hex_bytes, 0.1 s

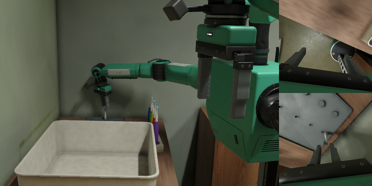R -184 508 1856, 15 98 14, -70 0 72, 25. L 135 132 527, 0 100 0, -23 0 97, 110. Base. Camera 606, 1 23 97, 100 -2 0

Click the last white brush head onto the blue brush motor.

80F7FB865800800800C5F800800800800800800000800800800
